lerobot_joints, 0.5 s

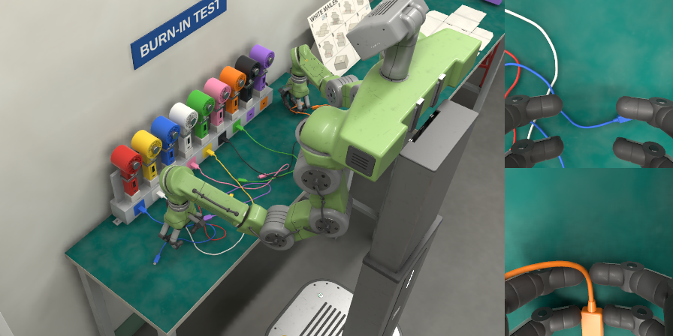R joints 30 37 10 38 151 102 134, 561 -461 -2, 1 4 -100, 96 -28 0, 3, tips 18 -10 131, 18 8 131, -18 18 130, -18 -14 130. L joints 22 -16 51 80 114 155 1, 427 338 110, 0 0 -100, 0 100 0, 38, tips 18 27 131, 18 -27 131, -18 -27 130, -18 27 130. Torso joints 753. Base. Camera -345 1065 1531, 40 -55 -73, -79 -61 3
{"right_j1.pos": 29.8, "right_j2.pos": 37.2, "right_j3.pos": 9.5, "right_j4.pos": 37.6, "right_j5.pos": 150.6, "right_j6.pos": 102.1, "right_j7.pos": 134.3, "right_grip.pos": 2, "right_thumb_x.pos": 18.2, "right_thumb_y.pos": -10.4, "right_thumb_z.pos": 131.1, "right_index_x.pos": 18.4, "right_index_y.pos": 8.4, "right_index_z.pos": 131.2, "right_middle_x.pos": -18.4, "right_middle_y.pos": 17.9, "right_middle_z.pos": 130.3, "right_ring_x.pos": -18.4, "right_ring_y.pos": -13.8, "right_ring_z.pos": 130.3, "left_j1.pos": 22.3, "left_j2.pos": -15.8, "left_j3.pos": 51.3, "left_j4.pos": 80.4, "left_j5.pos": 113.7, "left_j6.pos": 155.5, "left_j7.pos": 1.2, "left_grip.pos": 30, "left_thumb_x.pos": 18.1, "left_thumb_y.pos": 27.0, "left_thumb_z.pos": 131.1, "left_index_x.pos": 18.4, "left_index_y.pos": -27.1, "left_index_z.pos": 130.7, "left_middle_x.pos": -18.4, "left_middle_y.pos": -27.4, "left_middle_z.pos": 130.3, "left_ring_x.pos": -18.4, "left_ring_y.pos": 27.3, "left_ring_z.pos": 130.3, "t1.pos": 752.9, "forward.pos": 0.0, "left.pos": 0.0, "turn_left.pos": 0.0}

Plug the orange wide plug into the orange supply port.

{"right_j1.pos": 29.9, "right_j2.pos": 37.3, "right_j3.pos": 9.2, "right_j4.pos": 37.3, "right_j5.pos": 150.9, "right_j6.pos": 101.8, "right_j7.pos": 134.4, "right_grip.pos": 0, "right_thumb_x.pos": 18.2, "right_thumb_y.pos": -3.7, "right_thumb_z.pos": 127.1, "right_index_x.pos": 18.4, "right_index_y.pos": -3.3, "right_index_z.pos": 124.9, "right_middle_x.pos": -18.4, "right_middle_y.pos": 8.7, "right_middle_z.pos": 126.2, "right_ring_x.pos": -18.4, "right_ring_y.pos": -5.2, "right_ring_z.pos": 126.2, "left_j1.pos": 22.3, "left_j2.pos": -15.8, "left_j3.pos": 51.3, "left_j4.pos": 80.3, "left_j5.pos": 113.7, "left_j6.pos": 155.5, "left_j7.pos": 1.2, "left_grip.pos": 30, "left_thumb_x.pos": 18.7, "left_thumb_y.pos": 27.8, "left_thumb_z.pos": 131.0, "left_index_x.pos": 18.4, "left_index_y.pos": -26.7, "left_index_z.pos": 130.5, "left_middle_x.pos": -18.4, "left_middle_y.pos": -27.9, "left_middle_z.pos": 130.2, "left_ring_x.pos": -18.4, "left_ring_y.pos": 27.6, "left_ring_z.pos": 130.2, "t1.pos": 752.7, "forward.pos": 0.0, "left.pos": 0.0, "turn_left.pos": 0.0}
